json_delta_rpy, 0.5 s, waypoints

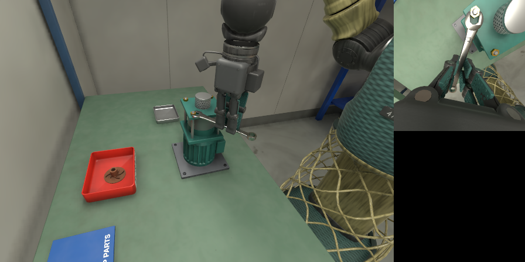R 635 -141 983, -1 1 -100, -88 -48 0, 13. Camera 869 151 1234, -37 -70 -61, -90 43 5

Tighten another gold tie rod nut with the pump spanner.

{"arm": {"position": {"x": 5.9, "y": -3.5, "z": 0.3}, "rotation": {"roll": -0.2, "pitch": 0.1, "yaw": -1.7}, "grip": 0.00}}
